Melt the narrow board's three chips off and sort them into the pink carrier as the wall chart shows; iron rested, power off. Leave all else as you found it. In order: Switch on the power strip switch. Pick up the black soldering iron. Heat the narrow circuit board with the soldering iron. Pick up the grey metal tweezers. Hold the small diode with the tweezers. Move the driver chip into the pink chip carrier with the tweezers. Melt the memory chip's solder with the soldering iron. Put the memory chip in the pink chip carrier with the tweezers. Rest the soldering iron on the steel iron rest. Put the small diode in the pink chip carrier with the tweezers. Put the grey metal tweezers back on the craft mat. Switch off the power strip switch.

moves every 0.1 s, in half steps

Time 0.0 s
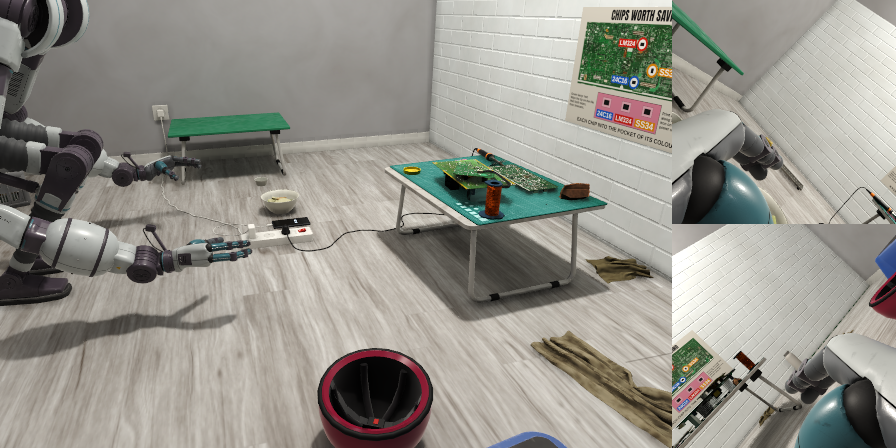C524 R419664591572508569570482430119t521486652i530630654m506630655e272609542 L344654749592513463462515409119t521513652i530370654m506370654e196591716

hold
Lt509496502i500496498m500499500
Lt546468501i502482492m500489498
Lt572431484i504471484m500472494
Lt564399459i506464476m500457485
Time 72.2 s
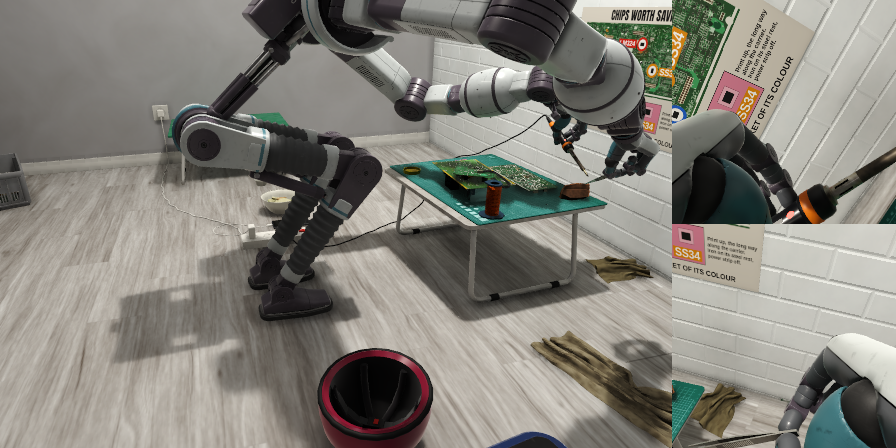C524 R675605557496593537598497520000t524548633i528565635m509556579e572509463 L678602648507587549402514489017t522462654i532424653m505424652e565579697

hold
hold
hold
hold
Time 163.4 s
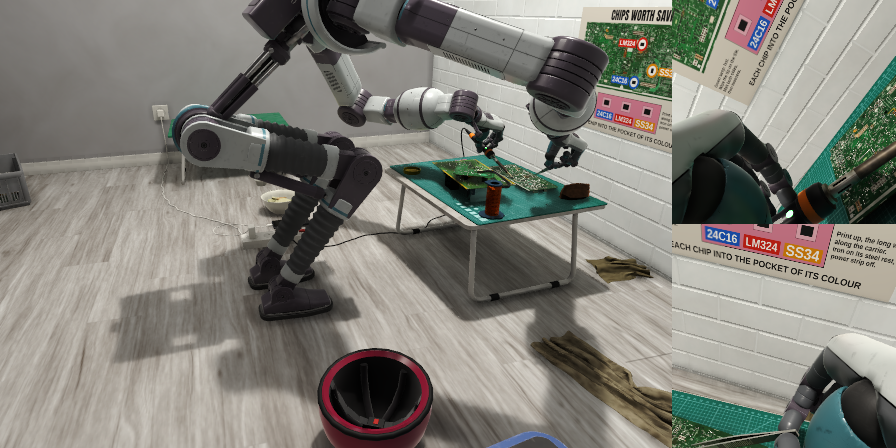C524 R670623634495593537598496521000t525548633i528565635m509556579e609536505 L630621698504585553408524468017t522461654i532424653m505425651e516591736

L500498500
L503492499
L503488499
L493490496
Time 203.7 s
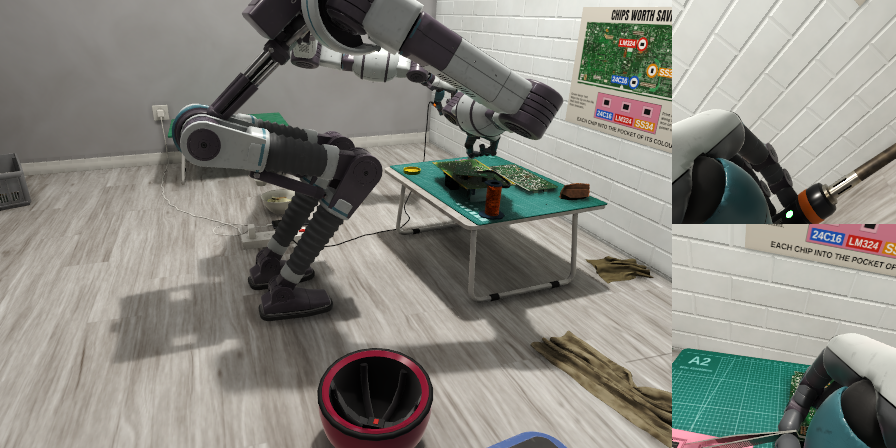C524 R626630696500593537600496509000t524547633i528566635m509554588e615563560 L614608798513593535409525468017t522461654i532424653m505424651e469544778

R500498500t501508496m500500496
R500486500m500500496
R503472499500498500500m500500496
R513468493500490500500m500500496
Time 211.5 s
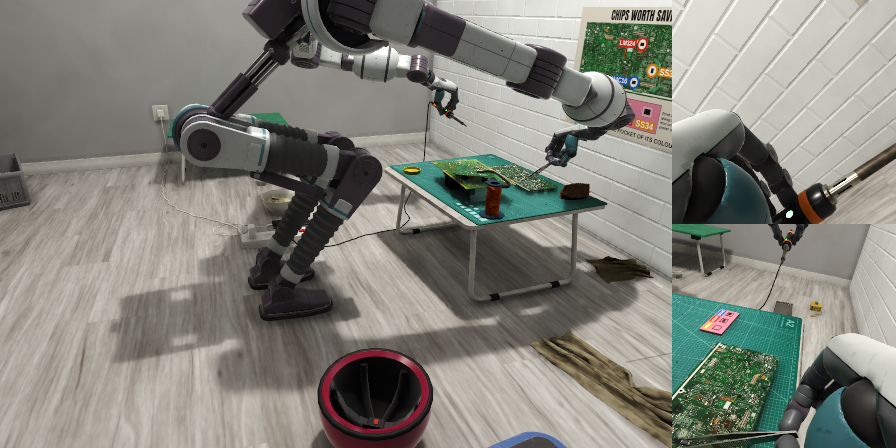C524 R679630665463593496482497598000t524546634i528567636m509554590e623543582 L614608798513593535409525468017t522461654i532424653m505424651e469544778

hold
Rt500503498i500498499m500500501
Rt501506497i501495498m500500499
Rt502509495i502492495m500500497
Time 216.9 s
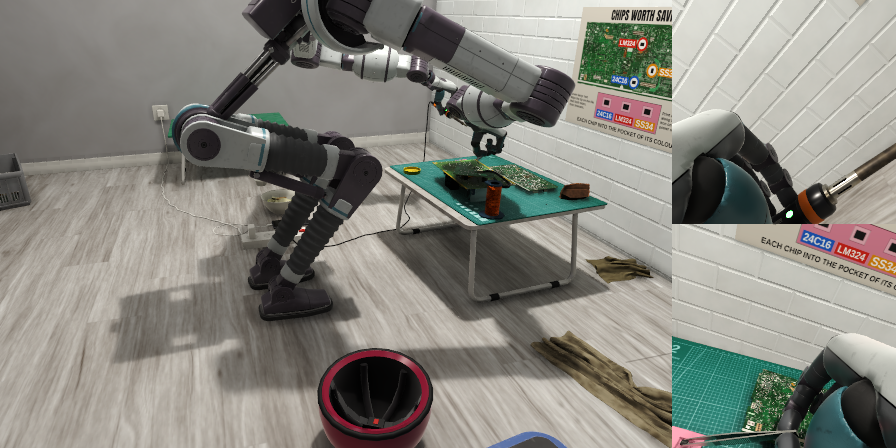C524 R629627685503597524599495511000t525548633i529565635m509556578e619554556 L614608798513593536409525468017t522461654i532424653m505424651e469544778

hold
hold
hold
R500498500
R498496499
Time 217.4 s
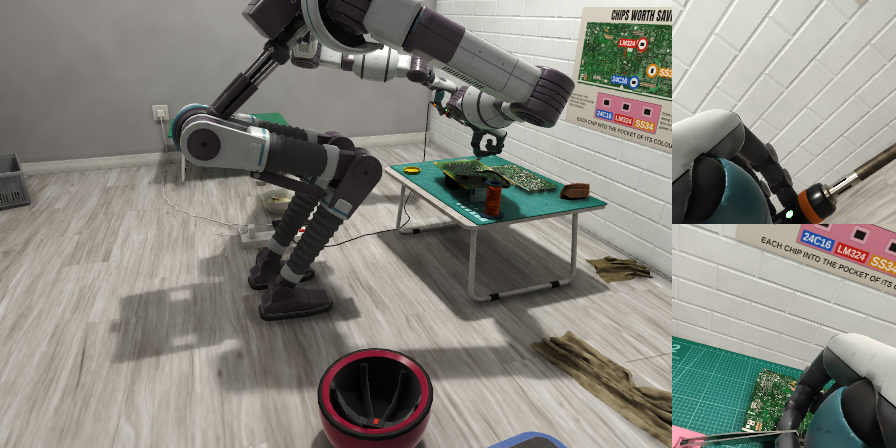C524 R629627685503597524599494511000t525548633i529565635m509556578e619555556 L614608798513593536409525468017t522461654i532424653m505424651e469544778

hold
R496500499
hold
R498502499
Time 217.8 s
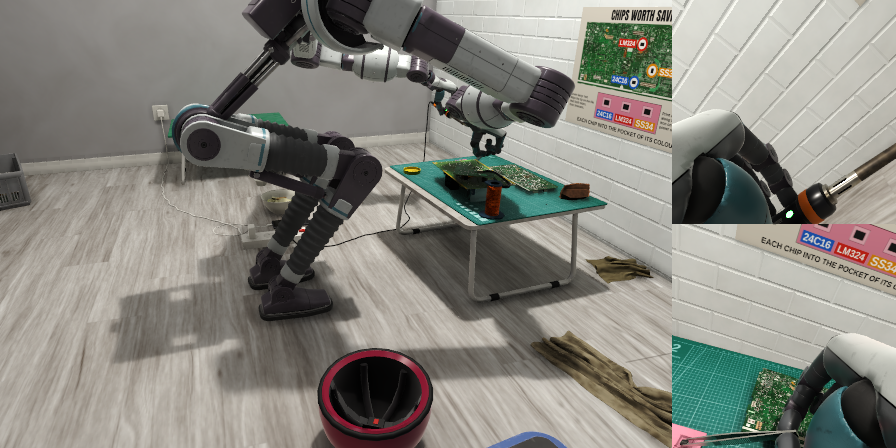C524 R628627685503597524599494511000t525548633i529565635m509556578e619555556 L614608798513593536409525468017t522461654i532424653m505424651e469544778

hold
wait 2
Rt503507496i501493496
Rt502505498i500495498
Rt502504498i500497498
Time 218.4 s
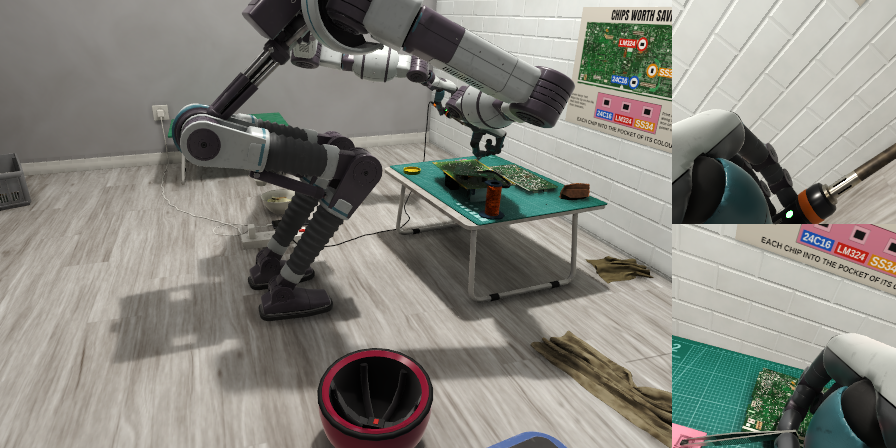C524 R628627685503597524599494511000t525548633i528565635m509556578e619555556 L614608798513593536409525468017t522461654i532424653m505424651e469544778

Rt501503499i500498499m500500501
Rt500502499m500499502
Ri500498499m500499504
R501500498m500499505
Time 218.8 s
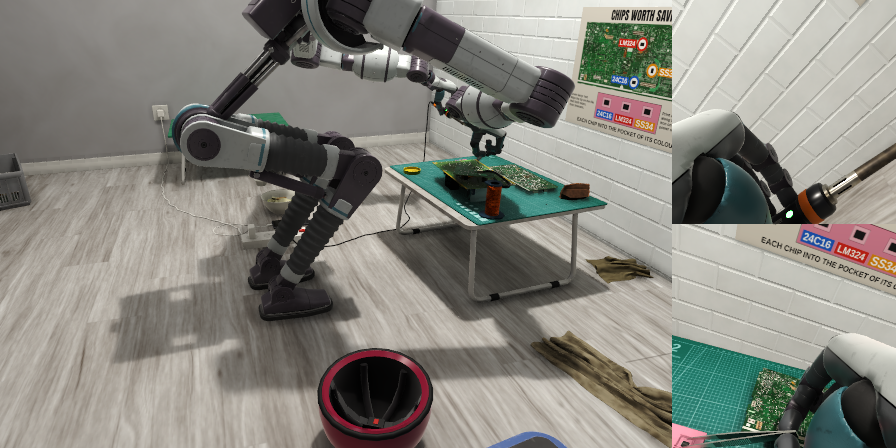C524 R628627685503597524599494511000t525547633i528566636m509555581e619555556 L614608798513593536409525468017t522461654i532424653m505424651e469544778

R501500496t500501499i500499499m500499505
R502498494m500500504
R502496492m500500504
R503496490t500501500m500500503
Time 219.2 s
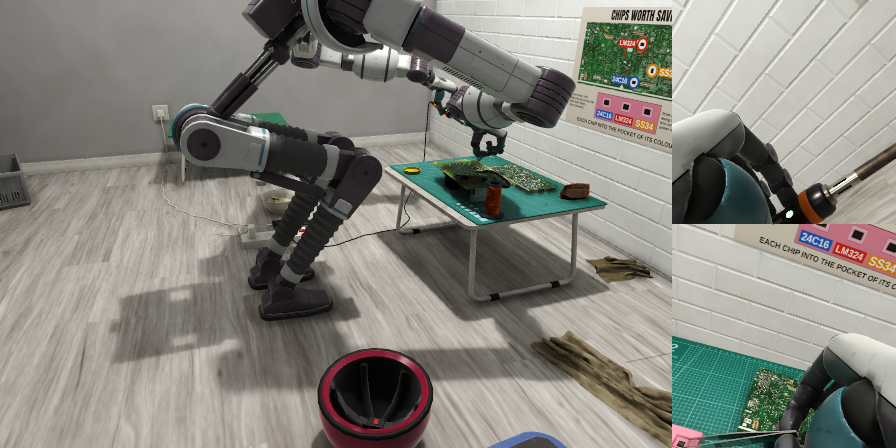C524 R629627683503597525599494511000t525547633i528566635m509554586e619555555 L614608798513593535409525468017t522461654i532424653m505424651e469544778

R501498490i500499500m500500503e504492493
hold
R501498498m500500502
hold
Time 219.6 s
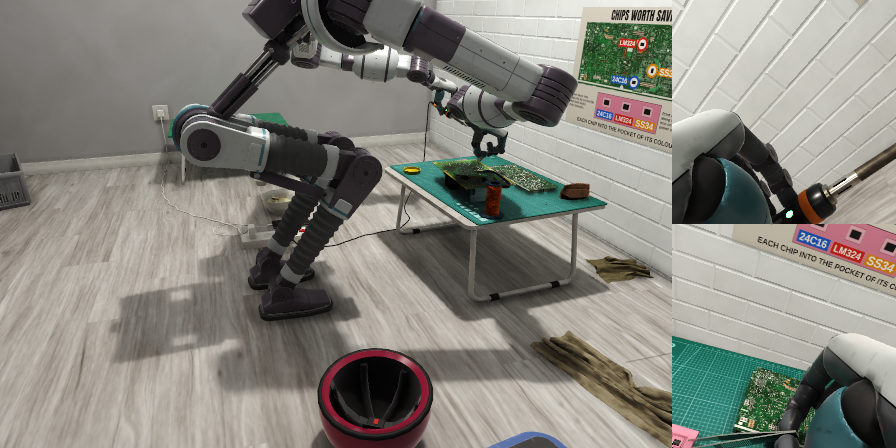C524 R629626682503597525599494511000t524546634i527567636m509554589e619554554 L614608798513593535409525468017t522461654i532424653m505424651e469544778

hold
Rt500502499i500498499m500500501
Rt501505498i501495498m500500499
Rt501508496i501493496m500500497
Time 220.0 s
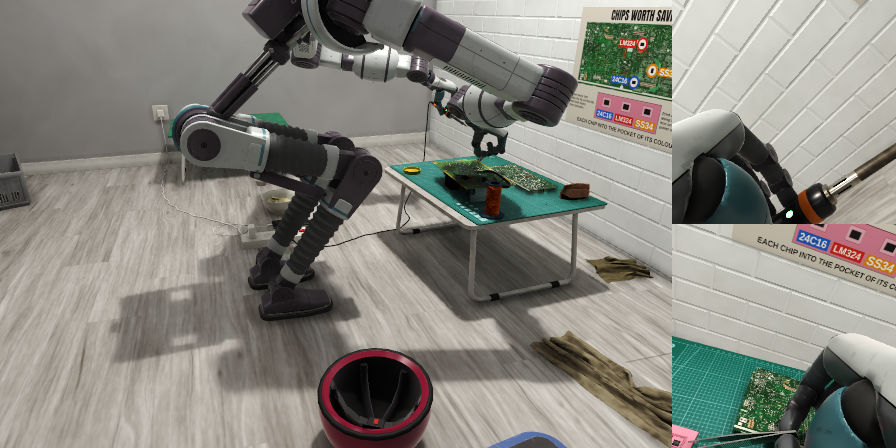C524 R629626682503597524599494511000t524547633i528566636m509554589e619553554 L614608798513593536409525468017t522461654i532424653m505424651e469544778

R500498500t502509496i502492495m500500496
R500486500t501508496m500500496
R502474501500502500500m500500496
R502470507502508501500m500500496
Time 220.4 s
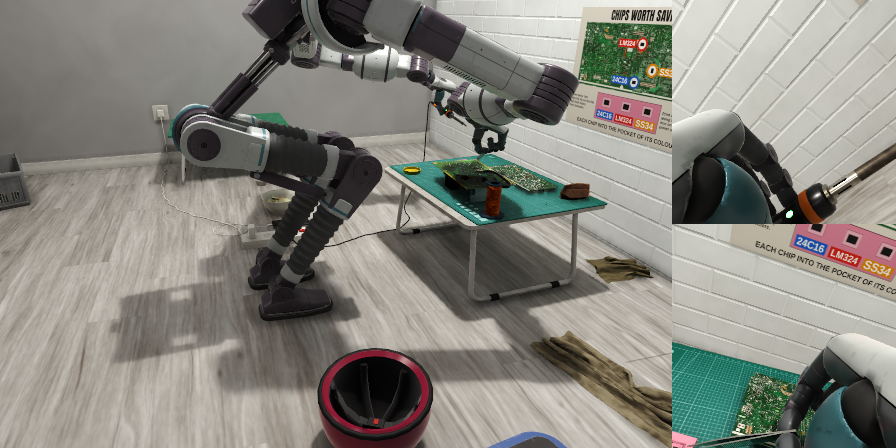C524 R629623682503597525599494510000t524548633i529565635m509554584e620553553 L614608798513593536409525468017t522461654i532424653m505424651e469544778

R502476515502516501500m500500496
R501488523502526501500e498514547
R506498529503534499500m500501497e493522561
R506504533504536499500e487528567
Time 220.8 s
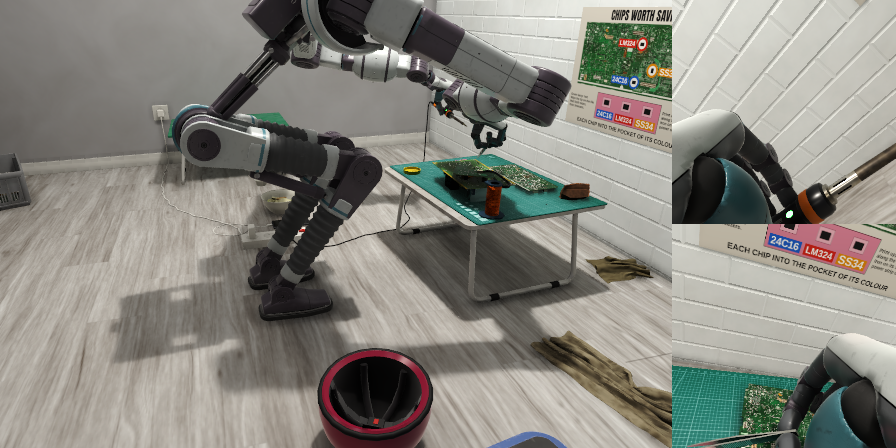C524 R630621688508596526599495490000t524548633i529565635m509555580e619555561 L614608798513593536409525468017t522461654i532424653m505424651e469544778

R506506533504536499500e483530568
R506506533503538499500e482530570
R506506533503538499500e479530573
R508506536503538499500e477526573
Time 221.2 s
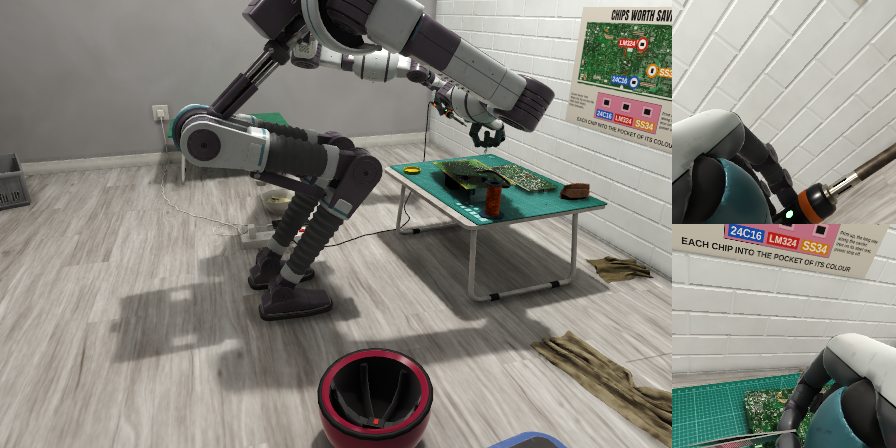C524 R632622694514595526593496464000t524548633i529565635m509555579e615562575 L614608798513593536409525468017t522461654i532424653m505424651e469544778

R508506536503538497500e475524574
R506504535503536497500e473522573
R506504535503536497500e471522573
R506506535503536497500e469518572
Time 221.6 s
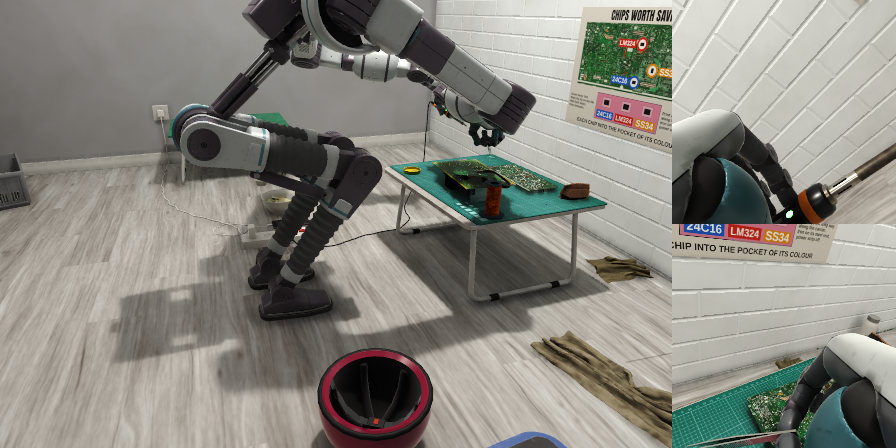C524 R634623702522595524581496441000t524548633i529565635m509555579e610566590 L614608798513593536409525468017t522461654i532424653m505424651e469544778

R506506535503538497500e468516574
R506504535503538497500e466512575
R506504535503536497500e466508575
R506506535502536494500e472492577
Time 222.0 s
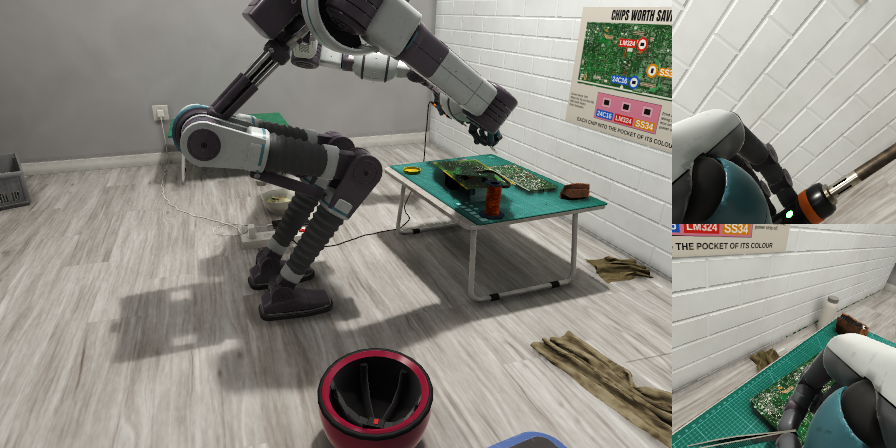C524 R635624708529594519562497422000t524548633i529565635m509555579e603569605 L614608798513593536409525468017t522461654i532424653m505424651e469544778

R506506533502536494500e476480576
R506510527501528496500e476486562
R504518520503520499500e477498541
R501524509
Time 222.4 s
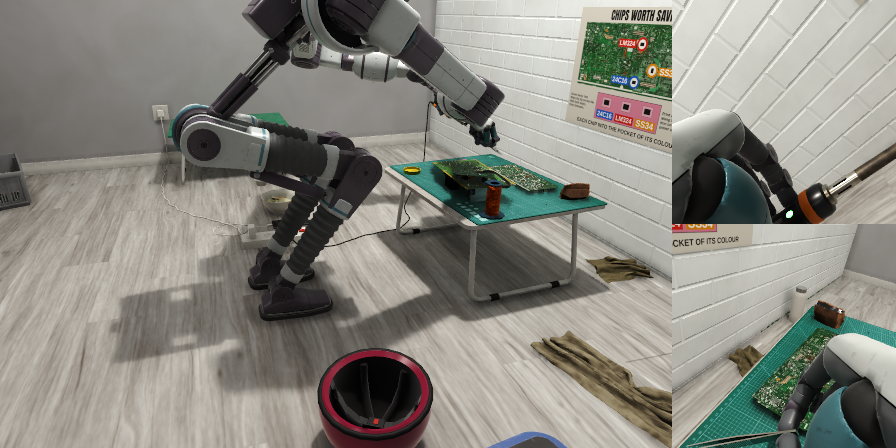C524 R637627713534593514546497411000t524548633i529565635m509555579e598567618 L614608798513593536409525468017t522461654i532424653m505424651e469544778

R501524504
R500516500
hold
Rt502508496m500501499
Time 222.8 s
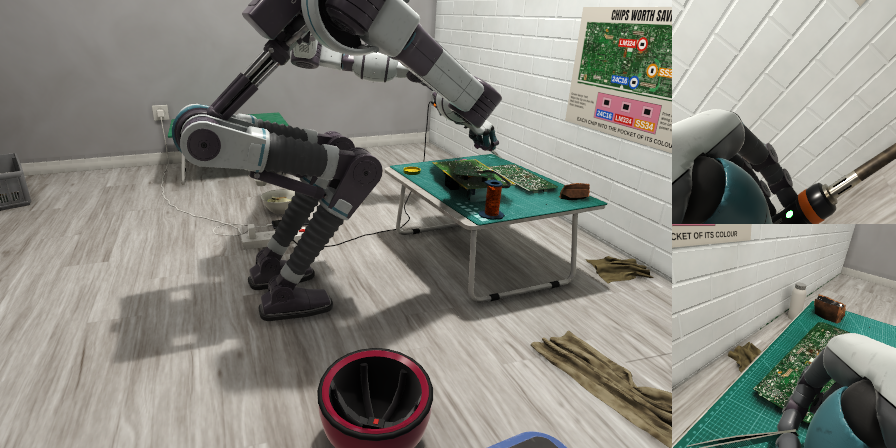C524 R637630714535593514546496411000t524548633i529565635m509555579e597568619 L614608798513593536409525468017t522461654i532424653m505424651e469544778

hold
Rt502507497i500494497
R504508501t502505498i500495498
R506516502497500501500t502503499i500497499
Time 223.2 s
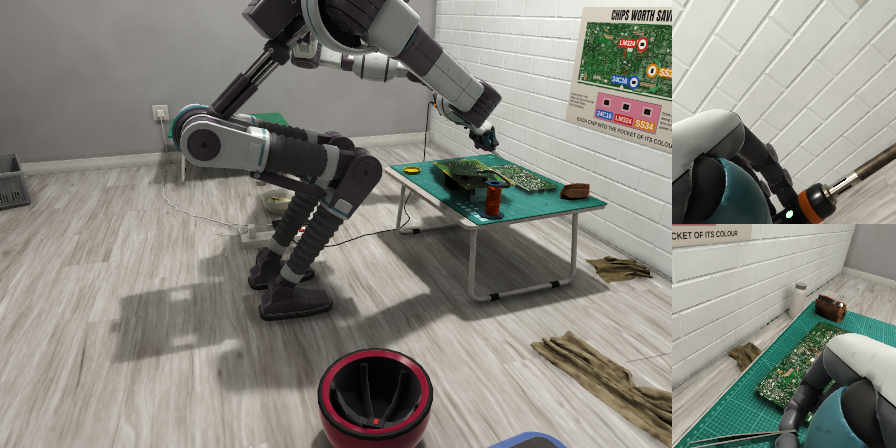C524 R637631714535593514546496411000t525548633i528566635m509556578e596568619 L614608798513593536409525468017t522461654i532424653m505424651e469544778

R504514501t501503499m500499501
R502506501499500502500t500502499i500498499m500499503
R500500500t500502499m500499504
R500502500m500499505
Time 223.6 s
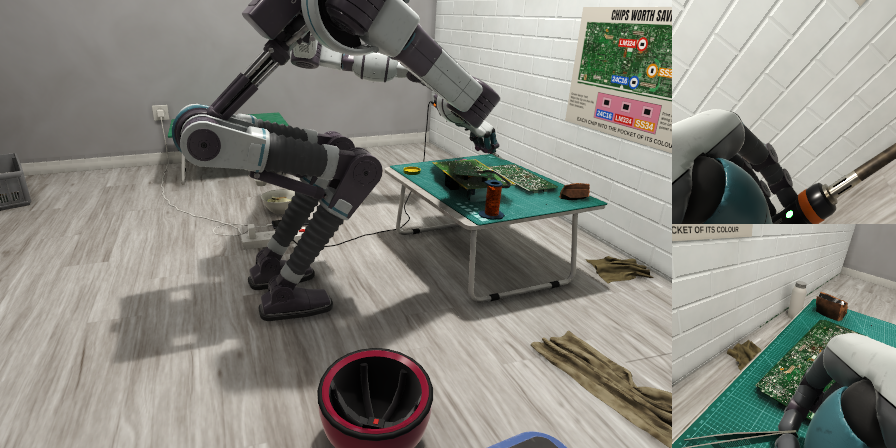C524 R637632714533593513546496411000t524547633i528566636m509555581e596568620 L614608798513593536409525468017t522461654i532424653m505424651e469544778

R496512499496500505500t500501499i500499499m500499505
R493524496493500510500m500499504
R492530493492500512500m500500504
R494532494492500512500
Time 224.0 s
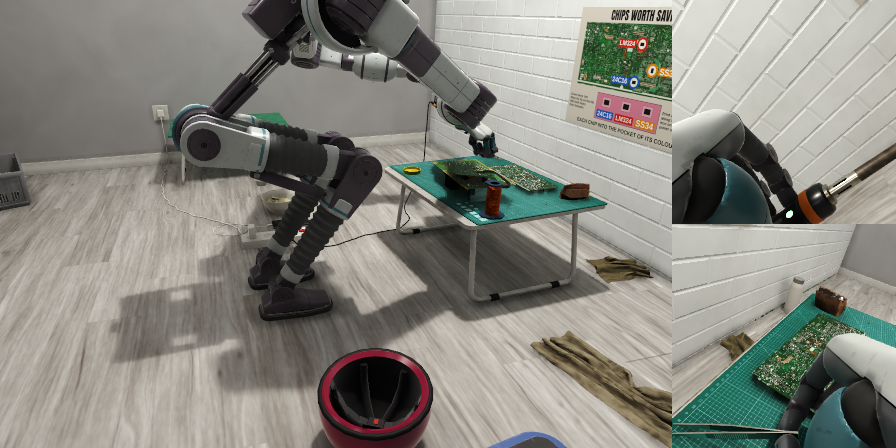C524 R636637713527596509546495412000t524547633i528566635m509554587e594569622 L614608798513593536409525468017t522461654i532424653m505424651e469544778

R495532496492500512500t500501500m500500503e490498518
R494530498493500510500e490496518
R497524497494500506500
R497518497496500505500i500499500
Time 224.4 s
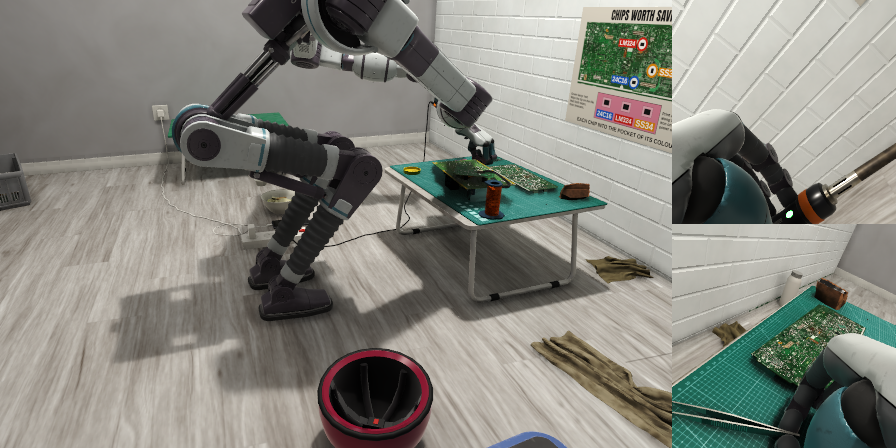C524 R635643712521598504547494412000t524546633i528566635m509554589e592569625 L614608798513593536409525468017t522461654i532424653m505424651e469544778

R498510499m500500501
hold
hold
hold
R501508498
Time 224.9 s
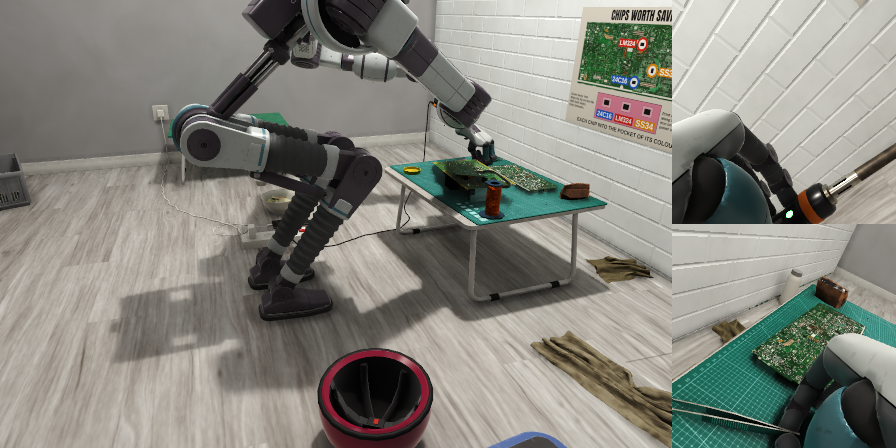C524 R634643712520598504547494412000t525547633i527567636m509554590e591569625 L614608798513593536409525468017t522461654i532424653m505424651e469544778

R501512498
R500500500
hold
hold
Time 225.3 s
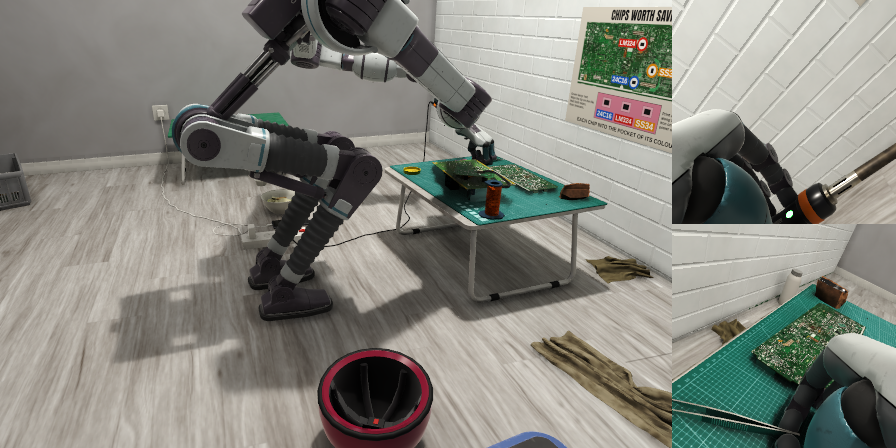C524 R635643712520598504547494412000t524547633i527567636m509554590e591569625 L614608798513593535409525468017t522461654i532424653m505424651e469544778

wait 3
R501502498
Ri500499500
Rt500499500i500501500
hold
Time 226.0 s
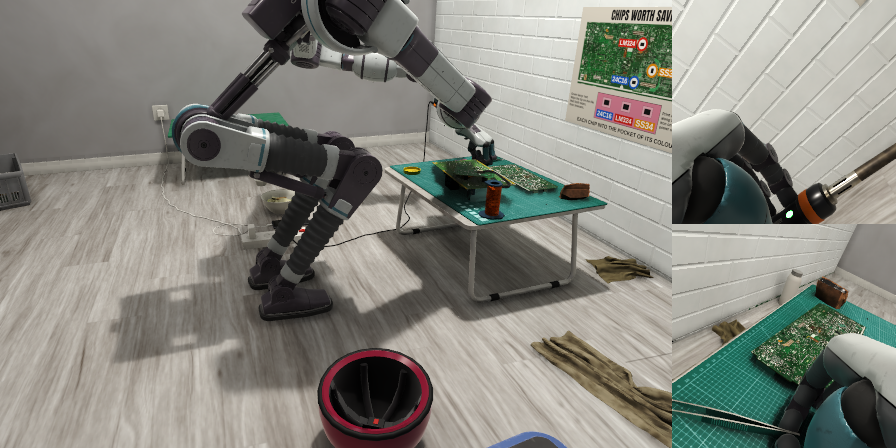C524 R635643712520598504547494412000t524547633i527567636m509554590e591569625 L614608798513593536409525468017t522461654i532424653m505424651e469544778

Rt500498500i500501500
Ri500502500
Rt500496501i500504500
Rt500491501i499510499m500500501
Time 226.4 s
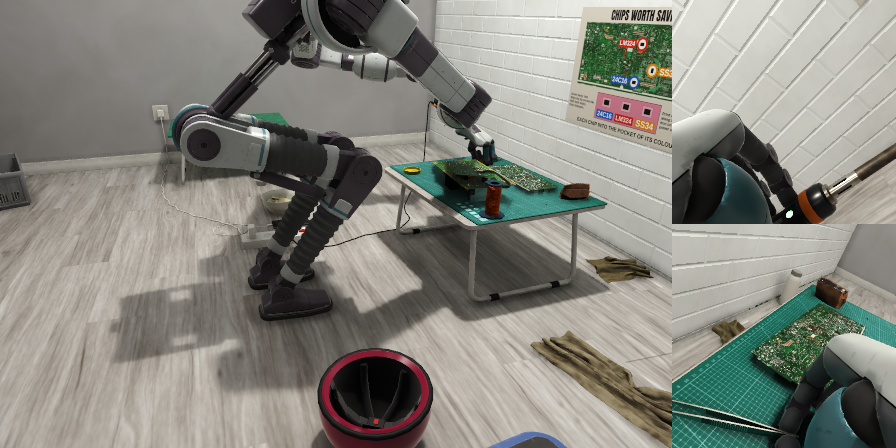C524 R635643712520598504547494412000t524546633i527569636m509554590e591569625 L614608798513593536409525468017t522461654i532424653m505424651e469544778

Rt500487502i499510499m500500502
Rt500487501i499507499
Rt499490501i499502500m500500502
Rt500493501
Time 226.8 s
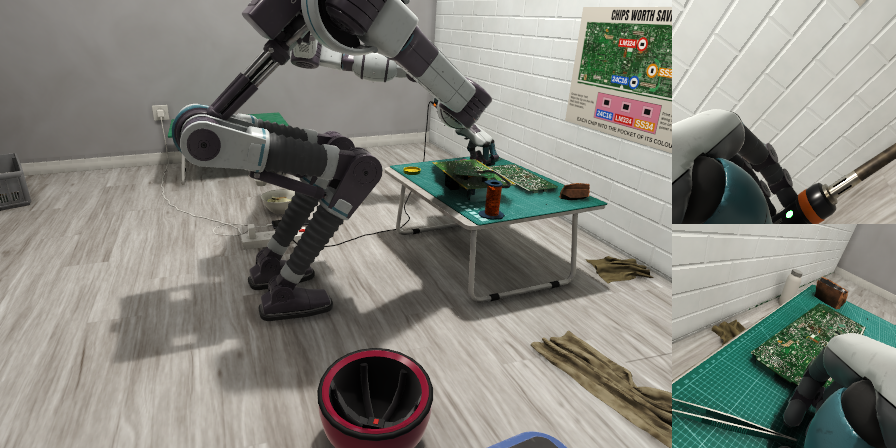C524 R635643712520598504547494412011t525534633i526579635m509554592e591569625 L614608798513593536409525468017t522461654i532424653m505424651e469544778

Rt499495501
Rt499497501
Rt499498501
Rt499499501
Rt500500501
Rt500501501
hold
Rt499502500
hold
Rt499502500
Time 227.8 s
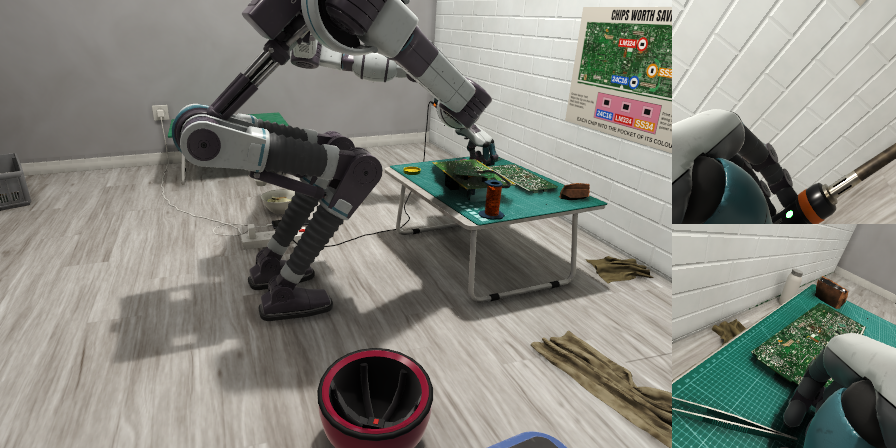C524 R634643712520598504547494412010t524535633i526578635m509554593e591569625 L614608798513593536409525468017t522461654i532424653m505424651e469544778

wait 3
Rt500501501
hold
hold
R501488498t499501500e512486502 L489504507
R501470498e526472498 L478512518
R503440499t500501500e534466492 L463518530
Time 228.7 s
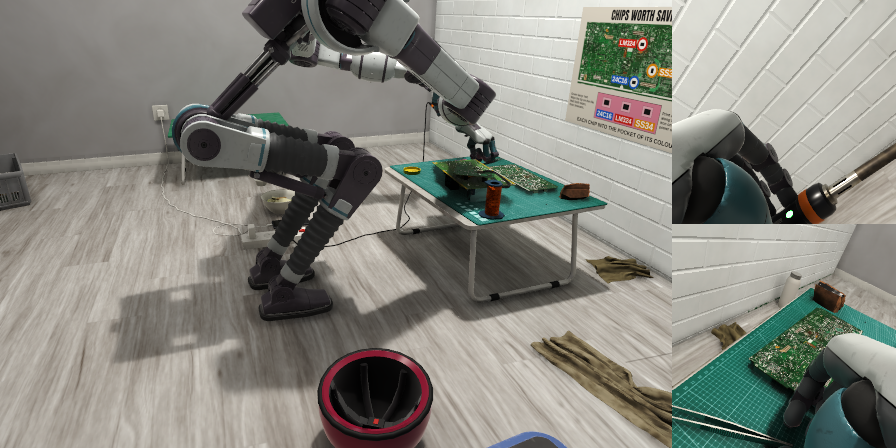C524 R634639712520598504547494412009t523537633i526578635m509554593e594567625 L611610801513593536409525468017t522461654i532424653m505424651e467543779

R500422492497498501500e541460482 L453522538498500499500
R503420471496490501500t501502500e563444461 L444524543
R504430447494482500500e582428440 L442526545498500499500
R505448418490474499500e586426414 L444528545
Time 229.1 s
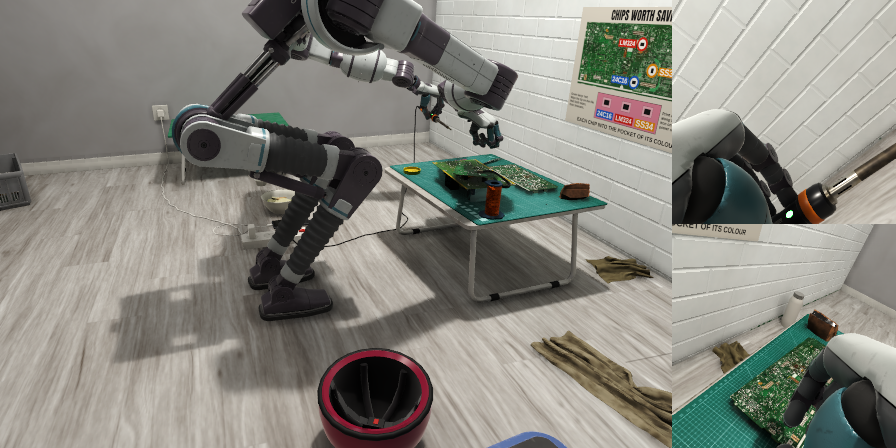C524 R635624704521598503555491417007t524538633i526578635m509554593e606556617 L600615810513593534409525468017t522461654i532424653m505424651e460536780

R504460401487468500500e580434399 L444528545498500499500
R504466392487464500500e568444391 L444526545
R504466392487464500500e556450388 L444528545
R504466392487466500500e547452389 L444526543
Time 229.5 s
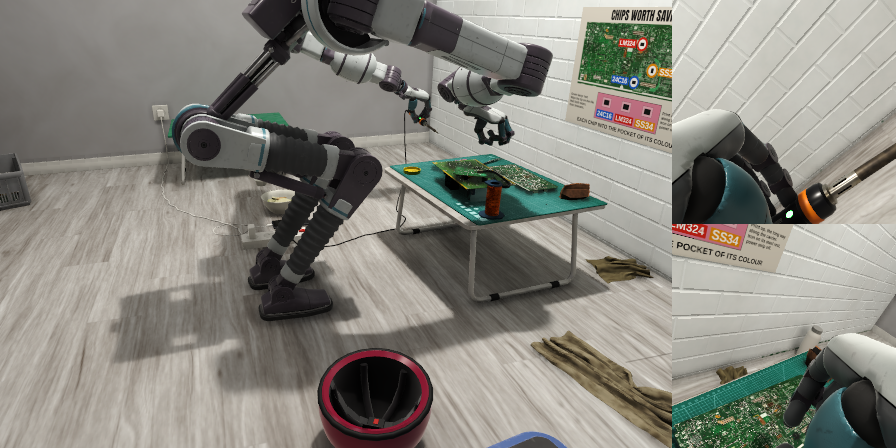C524 R636617683523597501573484434007t524538633i526578635m509554593e620544595 L589621819514593534409525467017t522461654i532424653m505424651e454529781

R504468394488466498500e541448389 L444528543498500499500
R504468392489464496500e533444387 L444526543
R504466392489464496500e527438387 L447526542
R504466394489466494500e521436385 L456520534
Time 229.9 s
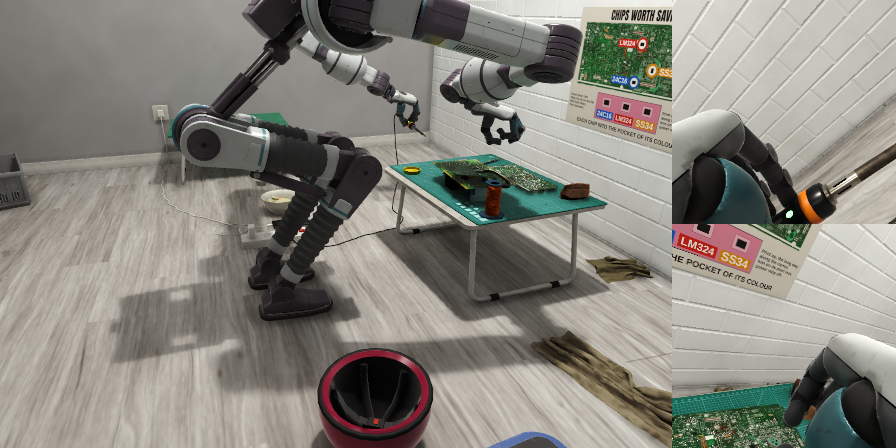C524 R637610661526597500587477457007t524538633i526578635m509554593e628532571 L577627828514593533409525467017t522461654i532424653m505424651e450523781

R504466394489466494500e512440380 L469516524
R504466394490466493500e505438378 L486506512
R504468394492466493500e496434373
R502468394494466494500e481446360
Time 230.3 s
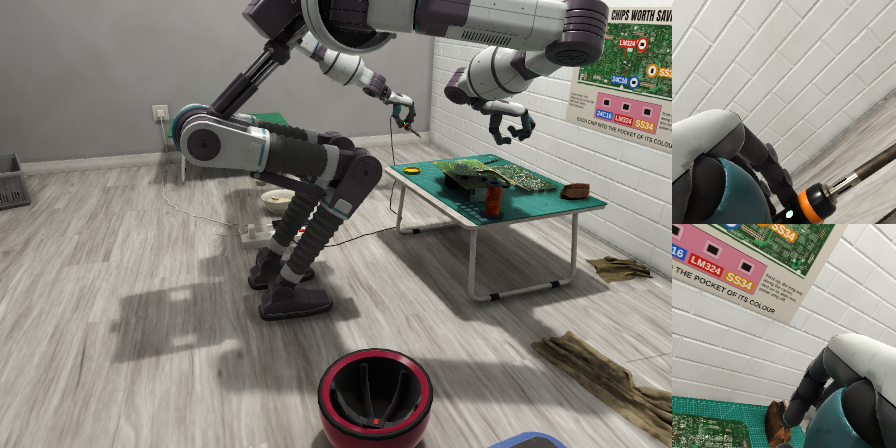C524 R638603639531595501593469481007t524538633i526578635m509554593e629519546 L575628830514593533409525467017t522461654i532424653m505424651e449522781

R503468392494464492500
R503468392494464492500
R504468394495466490500e442448345
R504468401497468491500e429448352
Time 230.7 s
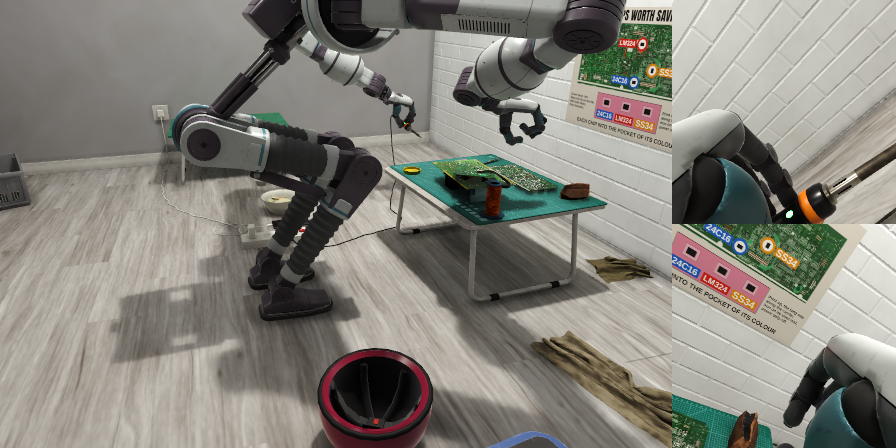C524 R638596617537593505592463507007t524538633i526578635m509554593e620509514 L575628830514593533409525467017t522461654i532424653m505424651e449522781

R503472411496470492500e420456360
R501478431497476495500e420484381
R500486452499484496500e430510409
R501494475e459512449
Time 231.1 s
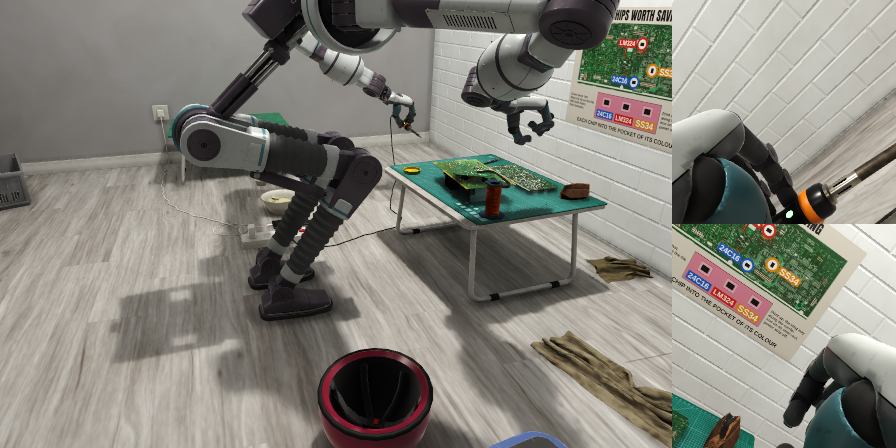C524 R638592604540591509589459521007t524538633i526578635m509554593e604505490 L575628830514593533409525467017t522461654i532424653m505424651e449522781

R502500492500498500500e485506481
R502500501e499500497
hold
hold
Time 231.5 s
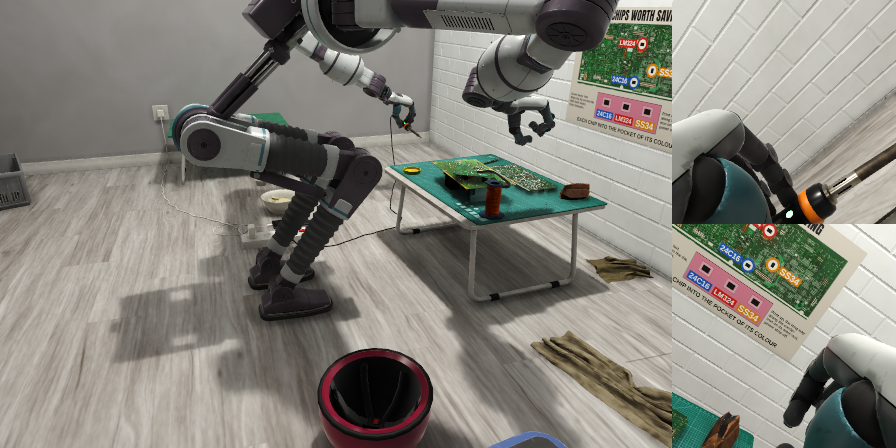C524 R639592604540591509589459522007t524538633i526578635m509554593e603505488 L575628830514593533409525467017t522461654i532424653m505424651e449522781

hold
L498500499
L496498499 B502500500
L493498496 B504501500
L491500495 B505501500
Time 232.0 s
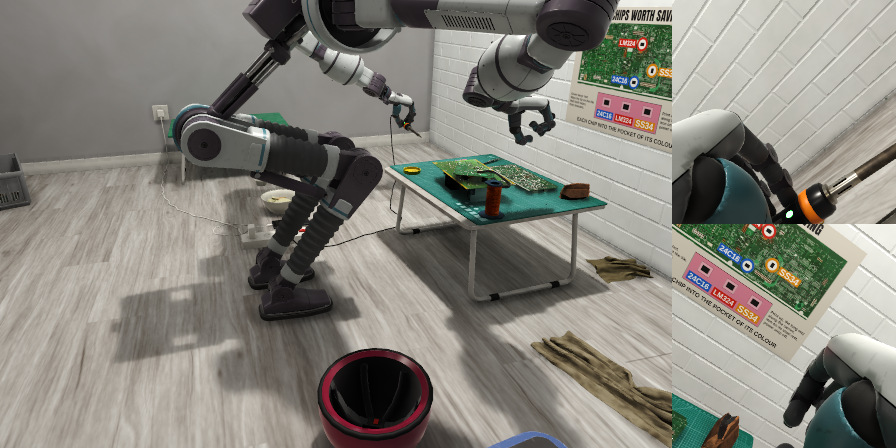C524 R639592604540591509589459522007t524538633i526578635m509554593e603505488 L574628830514593533409525467017t522461654i532424653m505424651e449521781

L489502494 B506501500
L488498492 B507501500
L485498489 B509501500
L482500490 B510502500
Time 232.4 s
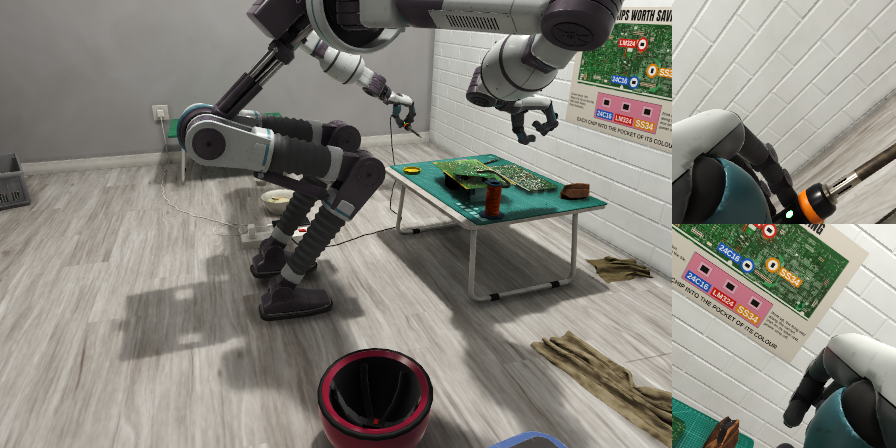C524 R642592605540591509589459522007t524538633i526578635m509554593e606505489 L574628830514593533409525467017t522461654i532424653m505424651e451519783

L480500490 B511502501
L478500489 B512502501
L475500486 B513502500
L476498488 B514502500
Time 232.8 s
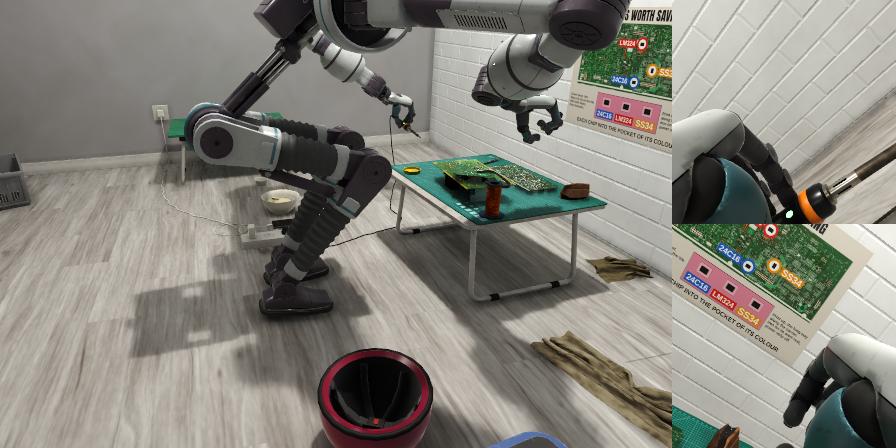C524 R646592608540591509589459522007t524538633i526578635m509554593e610505492 L574628830514593533409525467017t522461654i532424653m505424651e454513786

L476500484 B515503500
L471500485 B516503501
L471500485 B516503500
L471500485 B517502500
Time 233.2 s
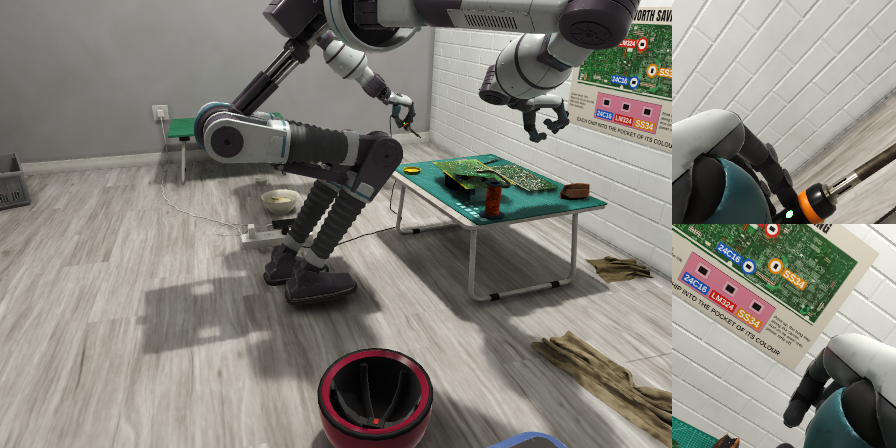C524 R652592611540591509589459522007t524538633i526578635m509554593e616505495 L574629830514593533409525467017t522461654i532424653m505424651e461504790

L469498484 B517503500
L468500482 B517503501
L467500483e516458503 B517503501
L467500483 B518503500
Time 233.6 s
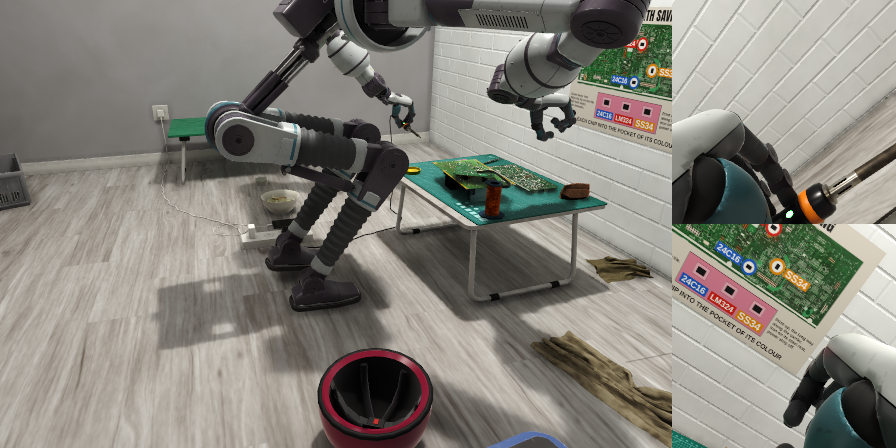C524 R658592615540591509589459522007t524538633i526578635m509554593e623505499 L573629830514593533409525466017t522461654i532424653m505424651e469496794

L469498484 B518503500
L471498485 B517503500
L469500484 B516503501
L471498485 B516502500
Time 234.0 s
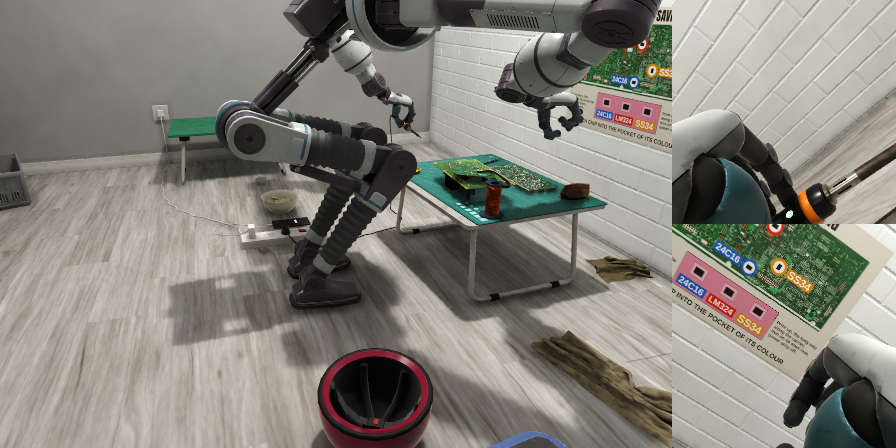C524 R665592618540591509589459522007t524538633i526578635m509554593e629506502 L573628831514593533409525466017t522461654i532424653m505424651e477490797

L471500485 B516502500
L473500485 B515502500
L474500488 B514503501
L477500486 B513503501
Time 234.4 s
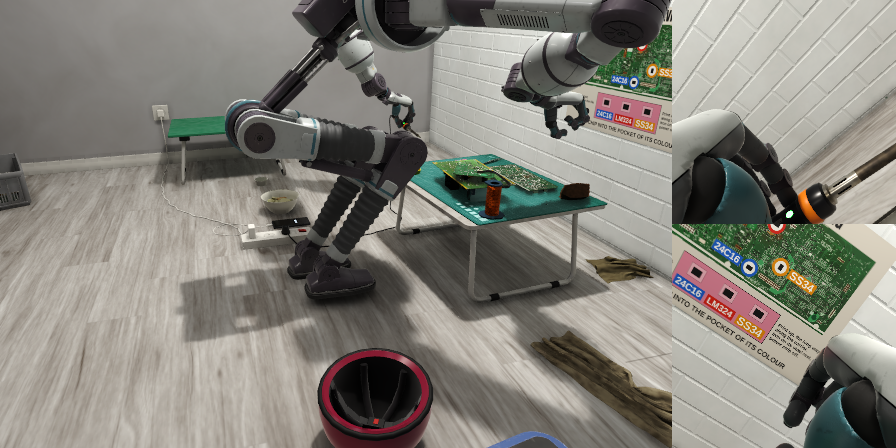C524 R671592621540591509589459522007t524538633i526578635m509554593e635506505 L573628830514593533409525466017t522461654i532424653m505424651e483486799

L478498489 B513502500
L480498490 B512502500
L482498490 B510501500
L484500491 B509501500
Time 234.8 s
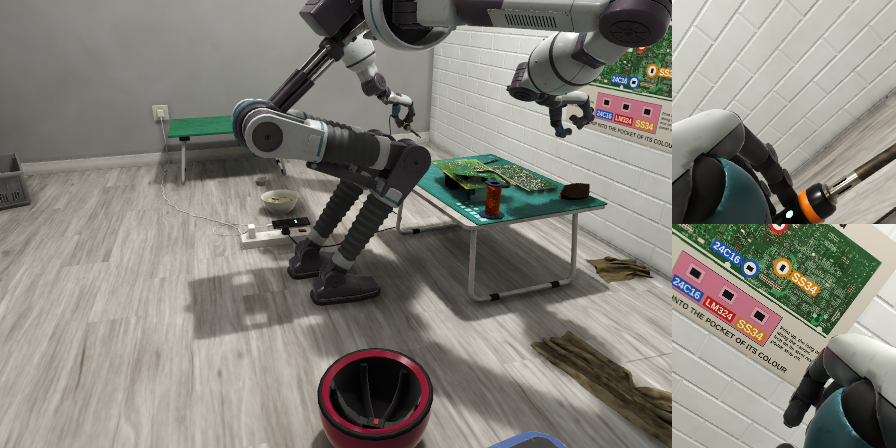C524 R675592624539591509589459522007t524538633i526578635m509554593e640506508 L573628831514593533409525466017t522461654i532424653m505424651e487483801

L485500493 B508501500
L489500494 B506501500
L491500495 B505501500
L493498496 B504501500
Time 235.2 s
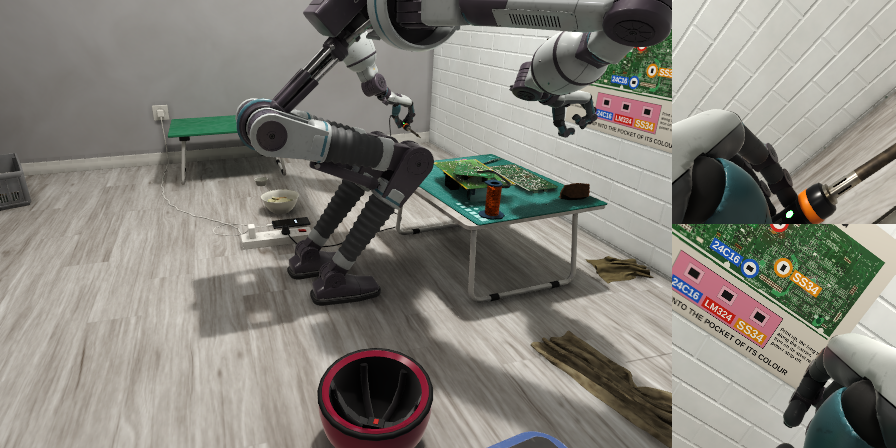C524 R677592625540591509589459522007t524538633i526578635m509554593e642506509 L573629831514593533409525466017t522461654i532424653m505424651e490482803

L494498498
hold
hold
hold
